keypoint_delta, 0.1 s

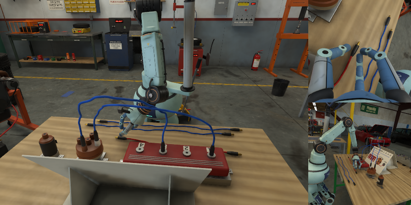R -145 491 718, -62 77 17, 13 -11 99, 19, tips 0 -34 146, 9 5 147, -8 5 146. Base. Camera 555, 0 44 90, 100 1 0

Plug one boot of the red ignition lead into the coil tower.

R499509502499501497500499506t500499500i500500500m500500500 B500500500
